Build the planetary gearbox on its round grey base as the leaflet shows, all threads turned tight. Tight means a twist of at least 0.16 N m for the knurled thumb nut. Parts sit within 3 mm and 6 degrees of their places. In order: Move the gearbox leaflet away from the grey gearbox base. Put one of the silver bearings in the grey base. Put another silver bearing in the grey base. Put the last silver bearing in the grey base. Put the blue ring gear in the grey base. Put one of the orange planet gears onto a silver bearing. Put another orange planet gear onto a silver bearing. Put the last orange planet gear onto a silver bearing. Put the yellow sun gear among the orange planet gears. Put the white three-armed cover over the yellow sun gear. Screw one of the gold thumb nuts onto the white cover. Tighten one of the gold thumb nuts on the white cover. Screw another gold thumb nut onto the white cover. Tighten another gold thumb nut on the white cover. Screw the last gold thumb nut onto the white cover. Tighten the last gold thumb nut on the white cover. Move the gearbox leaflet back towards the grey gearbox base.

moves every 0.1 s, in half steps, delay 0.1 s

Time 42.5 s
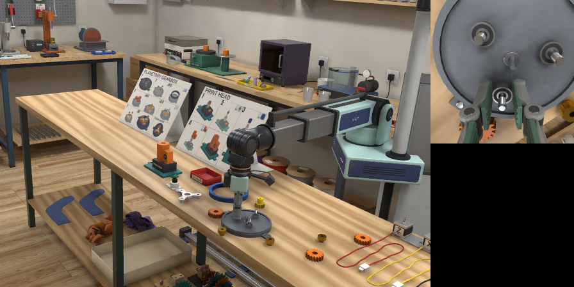C519 R528665583500600500493500400020e546608600

hold
hold
R500502500500500500510
R500502500500500500508
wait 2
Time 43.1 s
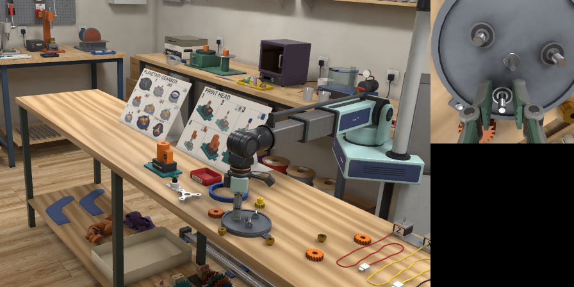C519 R528666583500600500493500400023e546609600

hold
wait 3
R500480500
R501460502500502500500
R503440508499510498500
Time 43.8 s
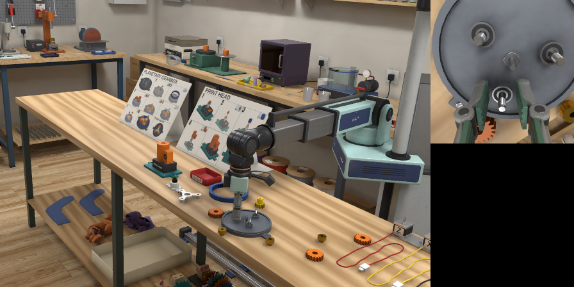C519 R528664583500600500493500400029e546608600

R504436519499524496500
R509452543499552491500
R517474567495580486500
R522494588491604484500
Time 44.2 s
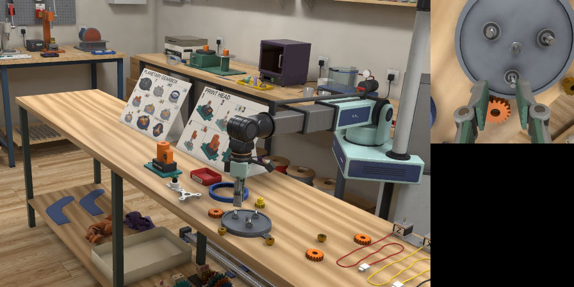C519 R529654587503600499473500404029e546600604

R523500597487618482500
R524500601485624483500
R522498602482626486500
R522498602481626491500
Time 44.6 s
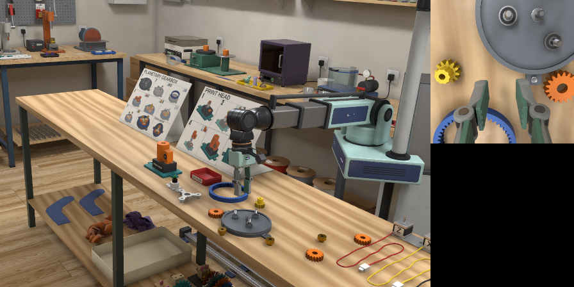C519 R533654604508599486416499445029e547599624

R521500601479624495500
R520504592480616500500
R516510583481602501500
R511526559487574502500
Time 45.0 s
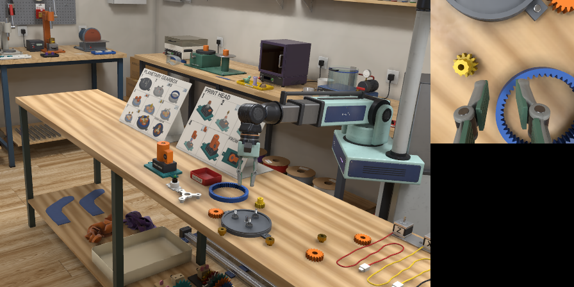C519 R537654622495596472401500516029e559601649

R507542537494546502500
R503538518
hold
hold
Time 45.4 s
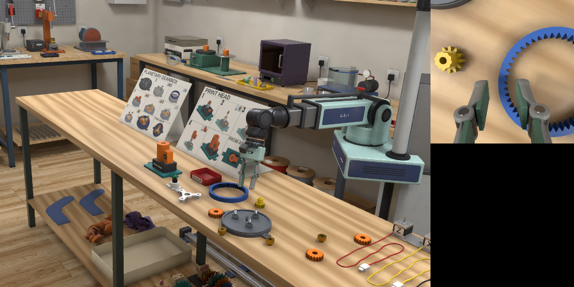C519 R538660628486595470409500542029e567607658

R500500500500500500500
hold
R502502499
R500516500
R500532500500502500500
R498540501
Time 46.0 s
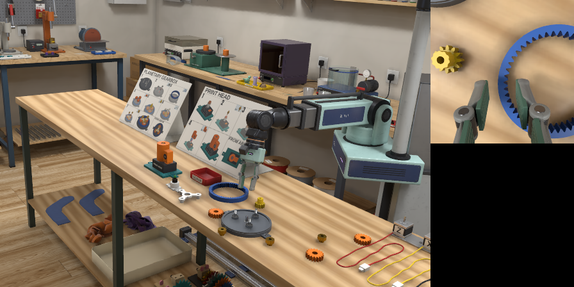C519 R538662628486595471409500542029e567608658

R500536500
R500522500
hold
R501502502
